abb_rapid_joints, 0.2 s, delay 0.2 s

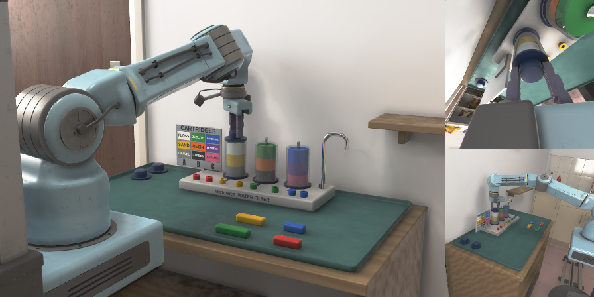R joints 11 75 62 46 150 -98 -83, 756 83 157, 1 -1 -100, -61 -79 0, 34. Torso joints 538. Base. Camera -558 -664 445, 84 50 -22, 51 -86 0
MoveAbsJ [11.0,74.9,62.0,46.2,149.6,-97.8,-83.2], vmax, fine, tool0;
g_MoveTo 34.3;
Set_torso [537.8];
Set_base [0.0,0.0,0.0];

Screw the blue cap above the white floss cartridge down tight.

MoveAbsJ [11.0,75.0,62.2,46.2,150.0,-97.9,-83.1], vmax, fine, tool0;
g_MoveTo 51.6;
Set_base [0.0,-0.1,0.0];
